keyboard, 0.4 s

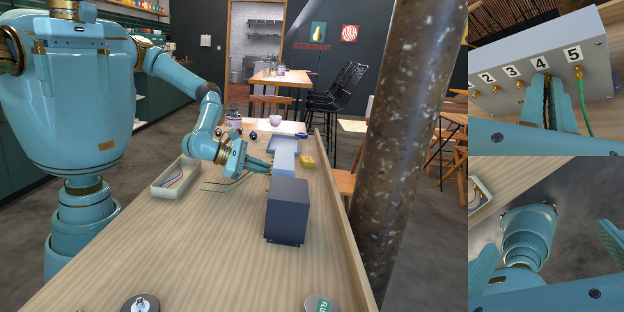R -305 94 598, 0 100 0, -50 0 -87, 110. L 111 334 800, 95 31 4, -15 58 -80, 7. Base. Camera 1255, 2 35 94, 100 -5 0

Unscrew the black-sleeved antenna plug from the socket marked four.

L> w1 k48 j9 x3
